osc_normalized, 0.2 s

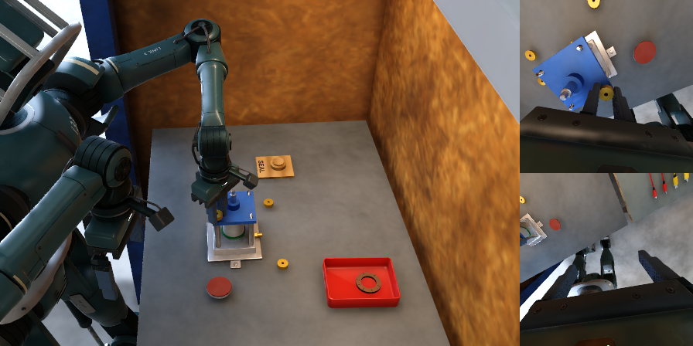R 299 -186 366, 0 0 -100, 0 -100 0, 110. L 363 167 138, 0 0 -100, -45 -89 0, 23. Base. Camera 610 -768 1105, -12 74 -66, 98 17 2

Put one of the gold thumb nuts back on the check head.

[0.000, 0.000, 0.000, 0.000, 0.000, 0.000, -1.00, 0.000, 0.001, 0.002, -0.005, 0.001, -0.636, 1.00, 0.000, 0.000, 0.000]
